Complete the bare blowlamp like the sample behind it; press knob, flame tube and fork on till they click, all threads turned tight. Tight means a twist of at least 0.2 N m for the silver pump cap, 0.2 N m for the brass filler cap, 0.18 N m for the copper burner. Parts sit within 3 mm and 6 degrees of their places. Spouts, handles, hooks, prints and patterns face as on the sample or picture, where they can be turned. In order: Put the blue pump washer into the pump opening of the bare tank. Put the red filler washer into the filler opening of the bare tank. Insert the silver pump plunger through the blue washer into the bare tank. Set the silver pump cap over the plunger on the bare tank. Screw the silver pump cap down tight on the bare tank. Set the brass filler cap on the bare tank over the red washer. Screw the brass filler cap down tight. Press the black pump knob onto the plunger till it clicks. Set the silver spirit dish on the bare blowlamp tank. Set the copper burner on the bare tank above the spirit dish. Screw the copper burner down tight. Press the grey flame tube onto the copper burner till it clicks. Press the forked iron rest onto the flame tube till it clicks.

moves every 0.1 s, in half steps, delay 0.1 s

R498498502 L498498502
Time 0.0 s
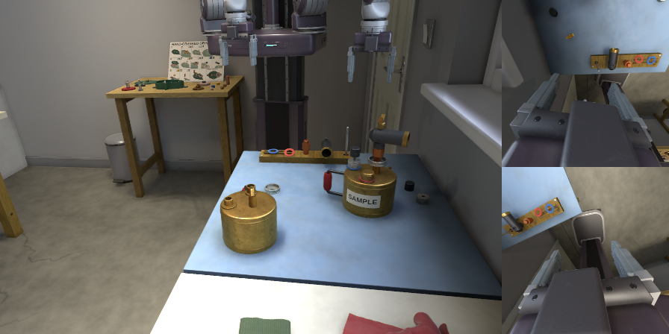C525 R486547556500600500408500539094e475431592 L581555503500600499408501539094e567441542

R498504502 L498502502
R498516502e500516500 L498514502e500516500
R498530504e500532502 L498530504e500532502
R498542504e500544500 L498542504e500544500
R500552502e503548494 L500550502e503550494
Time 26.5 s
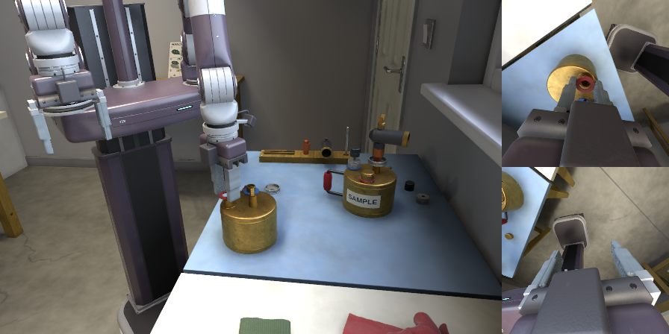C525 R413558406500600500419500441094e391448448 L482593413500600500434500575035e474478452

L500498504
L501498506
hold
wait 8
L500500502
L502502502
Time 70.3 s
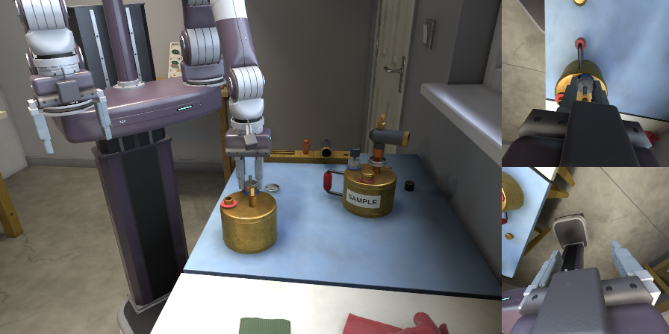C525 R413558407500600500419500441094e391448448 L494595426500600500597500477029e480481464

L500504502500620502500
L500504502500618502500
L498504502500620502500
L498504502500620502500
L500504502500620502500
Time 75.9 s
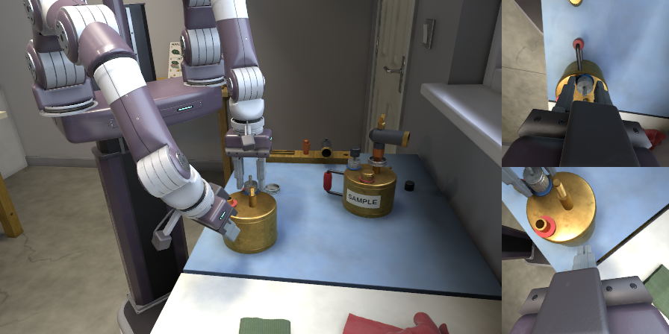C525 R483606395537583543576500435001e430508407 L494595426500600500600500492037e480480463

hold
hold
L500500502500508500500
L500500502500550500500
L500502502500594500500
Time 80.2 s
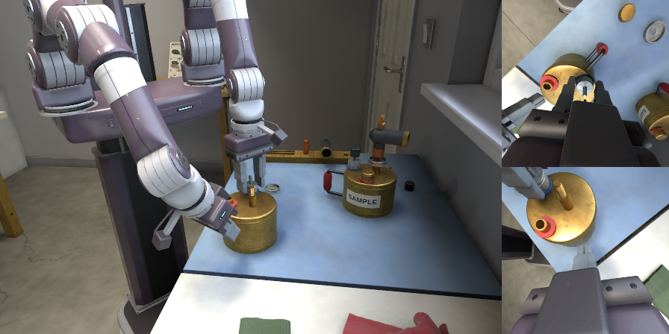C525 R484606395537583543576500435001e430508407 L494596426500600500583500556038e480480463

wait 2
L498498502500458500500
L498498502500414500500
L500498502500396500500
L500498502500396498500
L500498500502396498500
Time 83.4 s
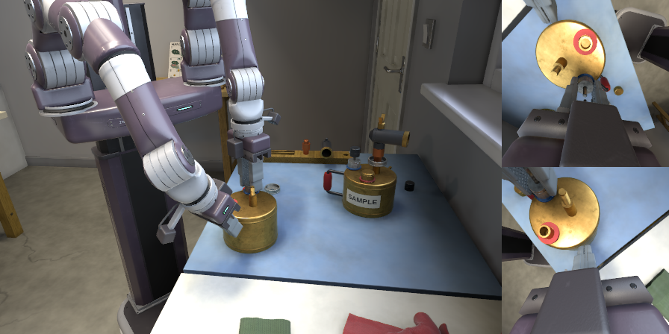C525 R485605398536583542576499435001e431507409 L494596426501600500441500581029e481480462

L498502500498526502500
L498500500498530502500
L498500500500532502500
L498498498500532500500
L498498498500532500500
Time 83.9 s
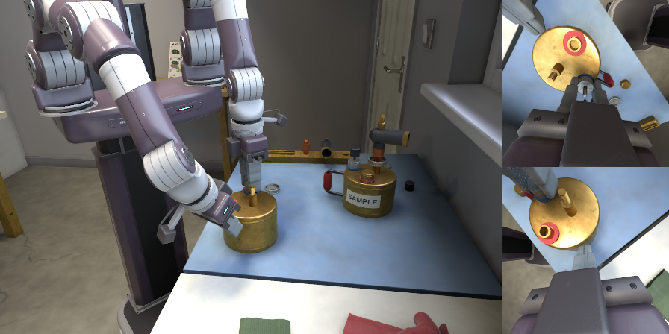C525 R485605398537583542576499435001e431507409 L494596427501600500463500593029e481479462

L498498498500532502500
L498498498498534502500
L498498498498534502500
L498498498498534500500
L500498498500534500500
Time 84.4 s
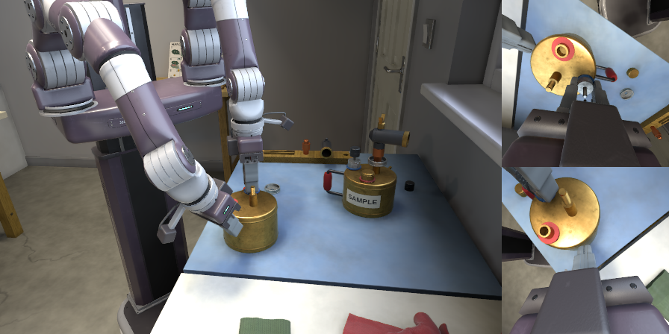C525 R485605399536583542576500435001e431507409 L494596427500600500491500600029e481479462

L500498498500534500500
L498498496498534500500
L498498496498532500500
L498498496498522500500
hold
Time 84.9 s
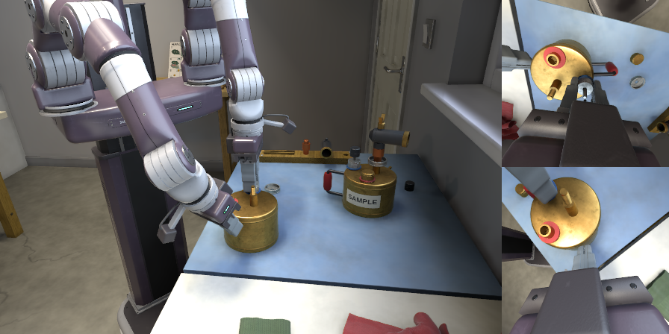C525 R485605399536583542576500435001e431507409 L494596427501600501519499598029e481479462

hold
R498500496502500500500 L498498496498504502510
R495496489 L498494496
R495482489 L498478498
R496462496500498500500e500466498 L498458502e499488510
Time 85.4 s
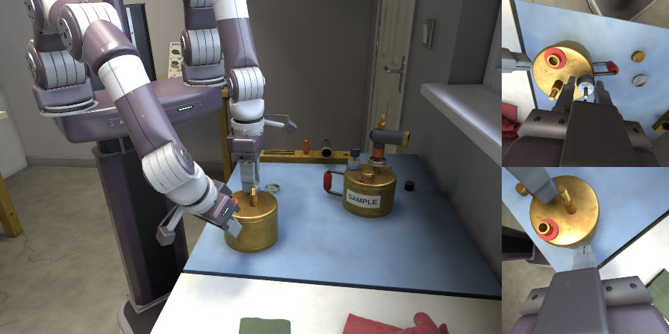C525 R484605397536583543576500435001e431507408 L494595426500600500522500598039e481479462

R497434506496496504500e502474500 L501438508498498500500e492464533
R497414512493494507540 L508430519498494500500
R496402521487492508540 L525434547500484500500
R497398530487488509536 L542446572500470500500
R501404544487488511500 L552460587502458500500
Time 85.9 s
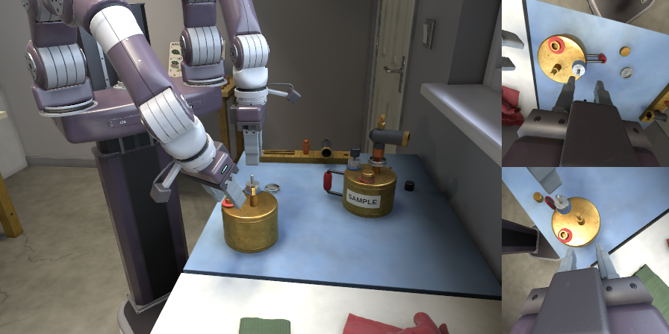C525 R484585399531587539579499439045e428493414 L498579433500600499513501599039e479469472

R502416558487488511500 L557470594502454500500
R502434576487486509500 L557474596502452500500
R504450588487488509500 L555476595502452500500
R505472596487488509500 L557474596502450500500
R505494600487488509500 L557474596502450500500
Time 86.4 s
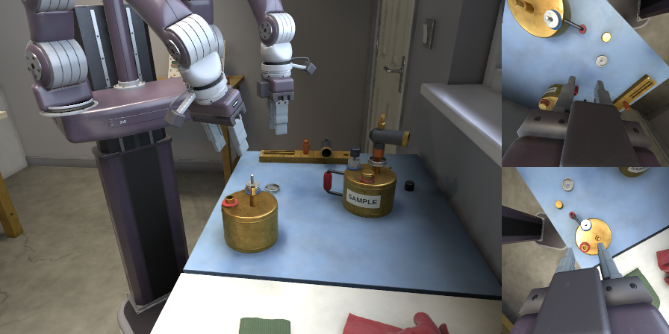C525 R485567418519594530585500448045e426475430 L513571457499600498471502596039e483461489

R507518600487488509500 L557476594504450500500
R506538594487488508500 L557476594504452500500
R504556588485488508500 L557476596502452498500
R503564580485488506500 L555474595502450498500
R502572574487488506500 L555474595504450500500
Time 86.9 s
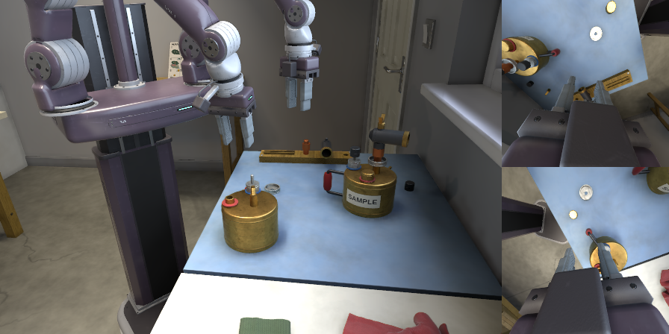C525 R487576443508598518591500458045e430474445 L529565483500600498432502573039e485457502

R502580568487488506500 L557474594504452500500
R503586562485488506500 L554476589502456500500
R502590556484488504500 L549478583502462500500
R503586542488490501500 L540482568504474500500
R501582530490494501500 L528486551504486500500
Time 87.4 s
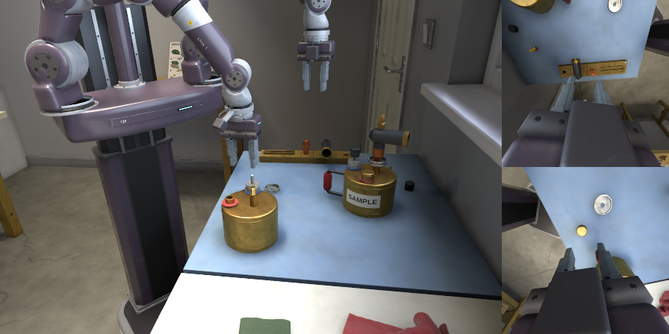C525 R489599460501600504595501468045e442486456 L544559506500600498409501542039e490457511

R498568516494496501500 L517490530502494498500
R497552506e545522509 L510494517e504504504
R498534500 L503496508
R498518500
hold
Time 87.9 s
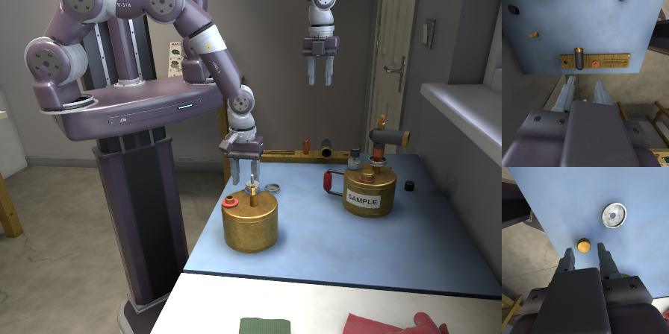C525 R489613463500600500596501471045e452496461 L548557513500600499407501538039e492457513

hold
R498498498
hold
hold
hold
L496498498
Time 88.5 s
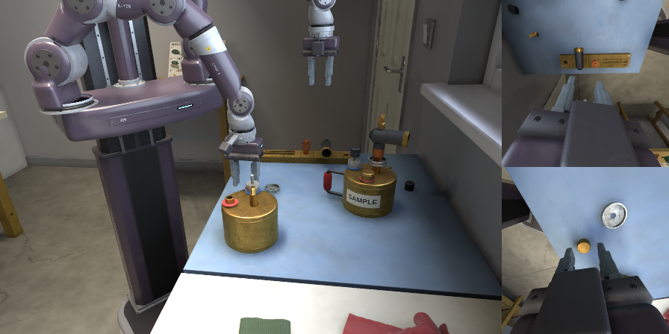C525 R489614463500600501596500471045e452497461 L548557513501600499407501538039e492458513

hold
L496496498
hold
hold
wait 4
R492516499
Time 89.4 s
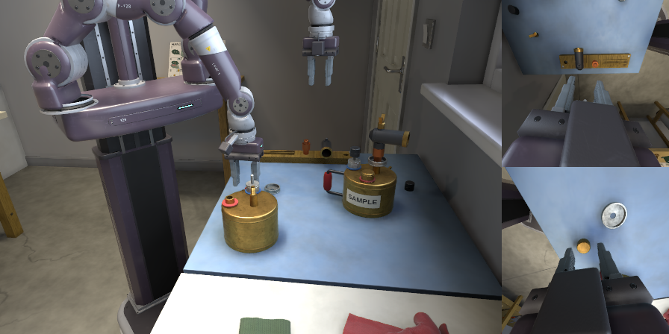C525 R489614463500600501596500471045e452497461 L548557512501600499407501538039e491457513

R488534497498500500500
R490536497
R496528498
R498514500
R498504500
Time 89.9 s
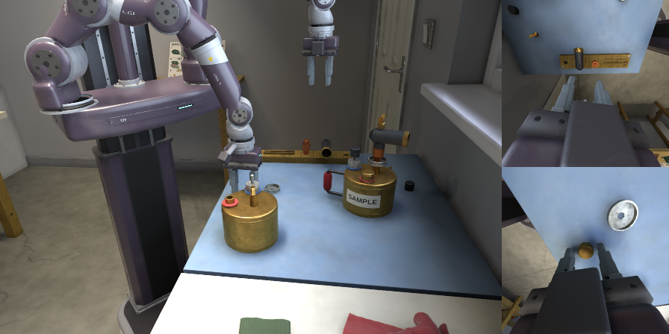C525 R487620462500600500596500471045e453502461 L548557512501600499407501538039e491457513

hold
R496498500500500500460
R498498500500500500460
R498498500500500500463
hold
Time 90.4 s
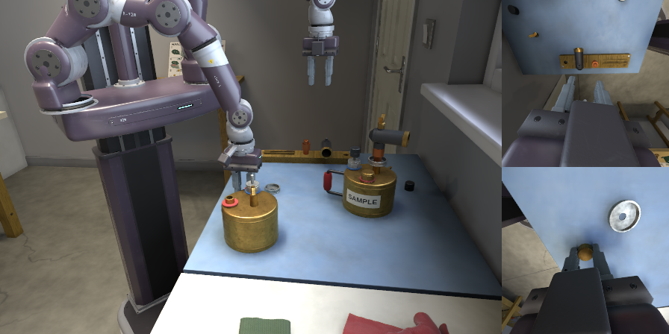C525 R487621462500600500596500471028e454503461 L548557512501600499407501538039e491457513

hold
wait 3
R498480500
R498458498500496500500
R496436496500486500500
R491420493500478500500
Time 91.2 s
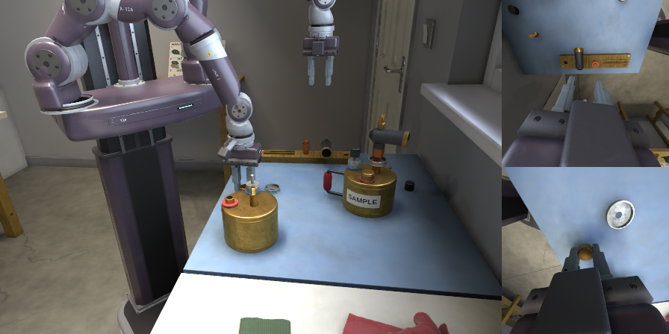C525 R487617462500600500596500472028e452499461 L548557512501600499407501538039e491457513

R487418487500472500500
R484424480500466500500
R476434466500464502500
R471444455500464502500
R470456443500464500500
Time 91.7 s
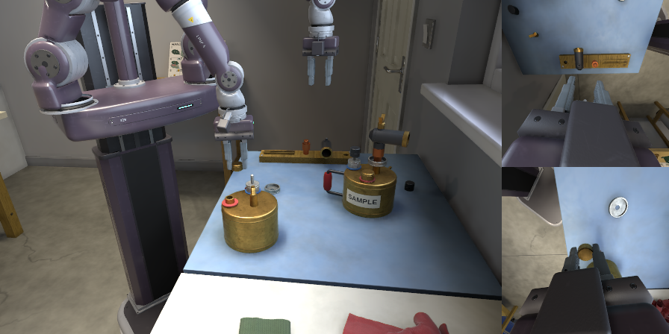C525 R483596456500600500600500502028e444482458 L548557512501600499407501538039e492457513

R473466435498464500500
R480470428498464502500
R488472425498464502500
R495474422498464500500
R499478422498466500500
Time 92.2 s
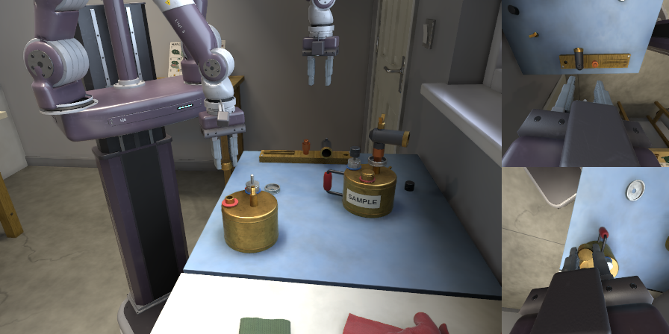C525 R478588438500600500594500535028e437475448 L548557512501600499407501538039e492457513

R501482421498466500500
R501488421500468500500
R503502433500478500500
R502518449498490500500
R501522474498496498500
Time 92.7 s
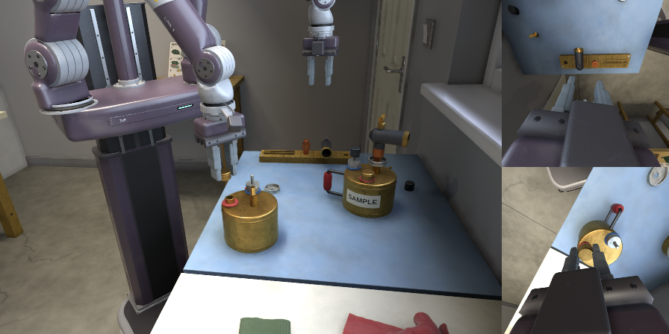C525 R479586419500600501582500557028e436475437 L548557512501600499407501538039e492457513

R499516492
R496508500
hold
hold
hold
hold
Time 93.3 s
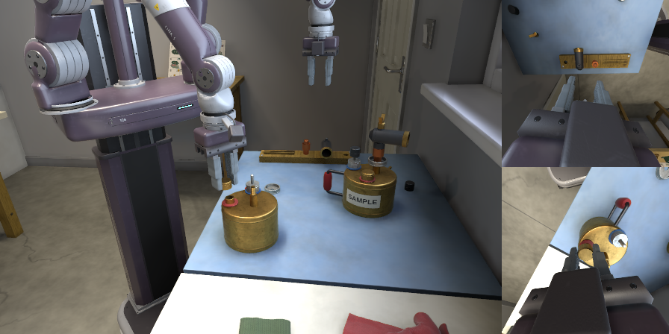C525 R479589417500600500581500558028e438478435 L548557512501600499407501538039e492457513

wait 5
R500500498
R502504496
R501506494
R503506494
R503504494
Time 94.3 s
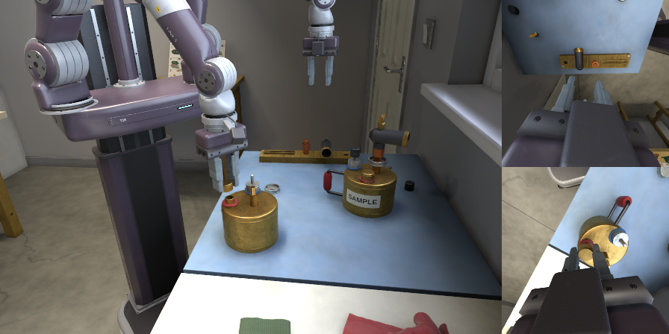C525 R480590416500600500581500558028e438479434 L548557512501600499407501538039e492457513

R503504494
R501506494
R500508496
R498508500
R498510500
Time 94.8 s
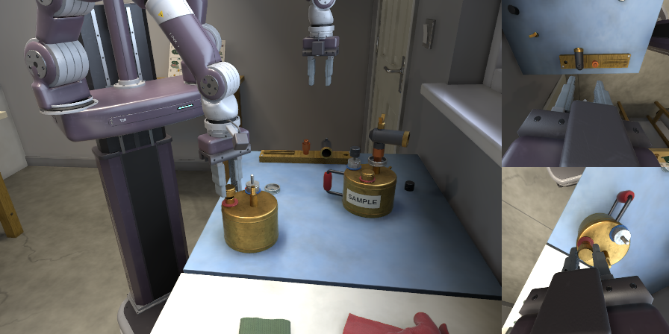C525 R481592414500600500581500558028e440481433 L548557512501600499407501538039e492457513

R498510500
R498510500
R496510500
R496508500
hold
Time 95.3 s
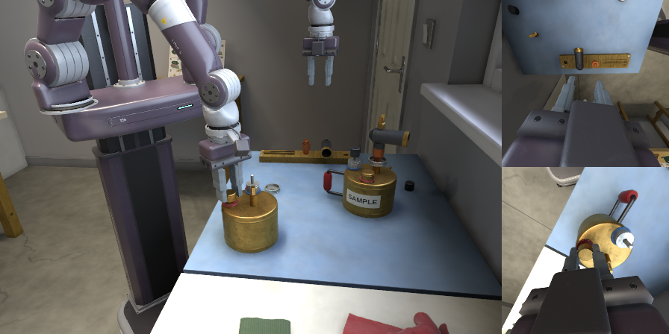C525 R481595415500600500581500558028e441484433 L548557512501600499407501538039e492457513

hold
R498500500500546500500
R498502500500594500500
R498502500500612500500
R498504500500614500500
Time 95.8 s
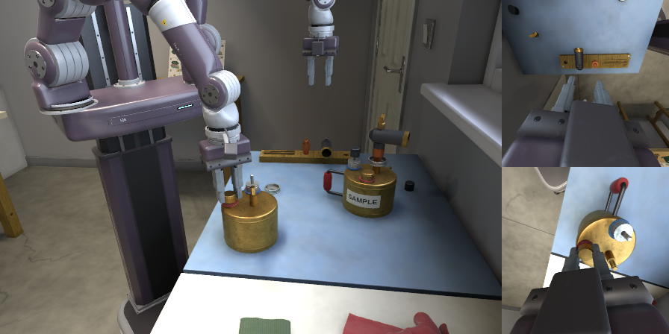C525 R481596415500600500596500528028e441484433 L547557512501600499407501538039e492457513

R498504500500616500500
R500504500500616500500
R500504500500614500500
R500504500500616500500
R500504500500614498500
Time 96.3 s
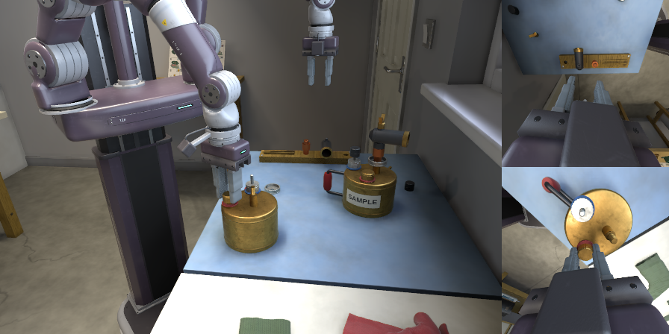C525 R481596415500600500578500438028e441484433 L547557512501600499407501538039e492457513

R500504500500616498500
R500504500502616498500
R500504500500614498500
R500504500500614498500
R500504498500616498500
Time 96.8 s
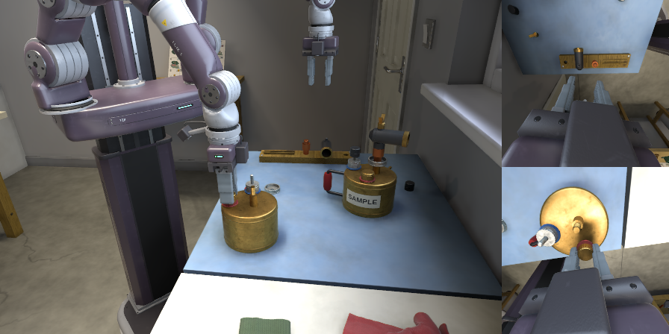C525 R481596415500600500474500404028e441484433 L547557512501600499407501538039e492457513

R500504498500614498500
R500504498500614498500
R500504498500616498500
R500504498500614498500
R500504498500614498500
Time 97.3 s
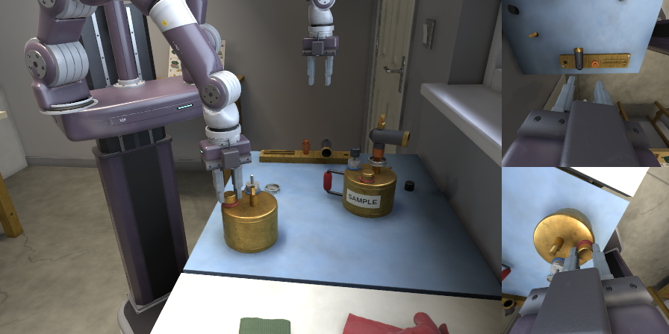C525 R481596415500600500403500477028e442484433 L547557512501600499407501538039e492457513

R500504498500616498500
R500504498500616498500
R500504498500614498500
R498502498500616498500
R498502498500614498500
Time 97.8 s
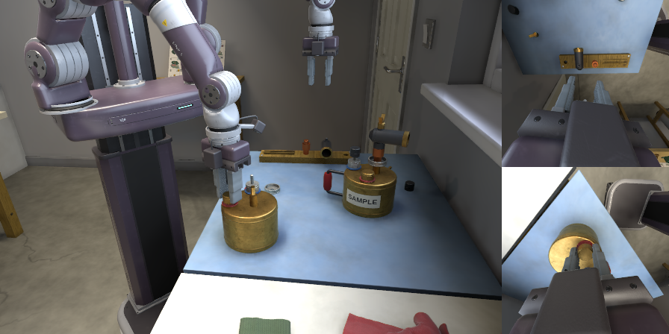C525 R481596415500600500432500574028e442484432 L547557512501600499407501538039e492457513

R498500498498614500500
R498500498498606500500
R498498498500566498500
R498498498500526498510
R498498498498504500500
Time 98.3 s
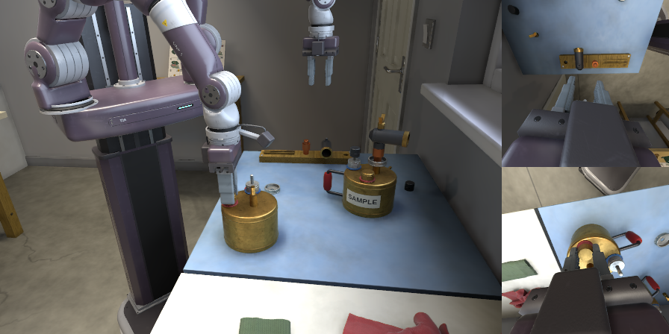C525 R481596415500600500518500598028e442484432 L548557512501600499407501538039e492457513

R498500500
hold
hold
hold
hold
R496498500500450500500
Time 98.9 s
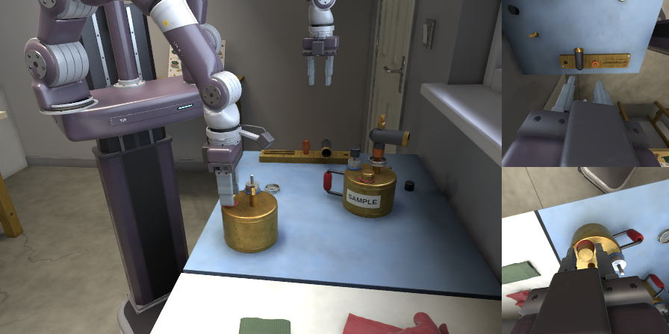C525 R482596414500600500520500598038e442484433 L548557512501600499407501538039e492457513

R496498500500400500500
R498498500500382500500
R498498500500380500500
R498498500500380500500
R498498500500380500500
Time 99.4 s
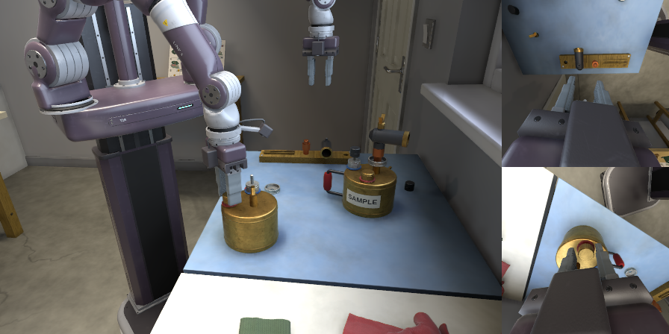C525 R482596415500600500443500582038e442484433 L548557512501600499407501538039e492457513

R498498500500380500500
R496498500500378500500
R496498500500380500500
R498500500500380500500
R498500500500380500500
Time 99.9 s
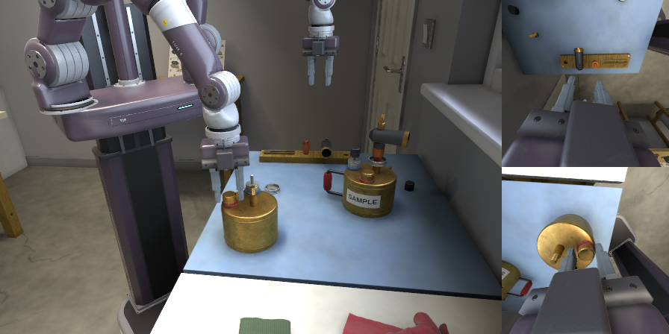C525 R481596415500600500401500484038e442484433 L548557512501600499407501538039e492457513

R498498500500380500500
R498498500500380500500
R498498500500380500500
R496498500498380500500
R496498500498380500500
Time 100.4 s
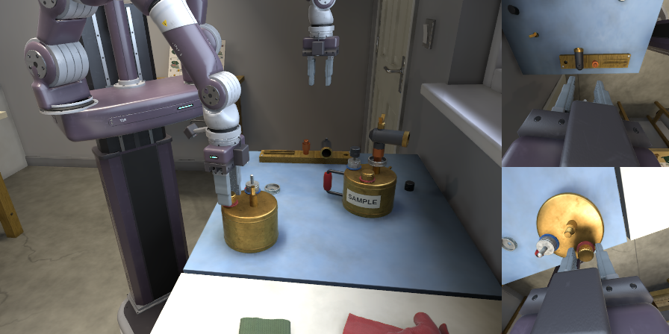C525 R482596414500600501471501404038e442484432 L548557512501600499407501538039e492457513

R496498500500380500500
R498498500500380500500
R498498500498380500500
R498498500498378500500
R498498500500380500500
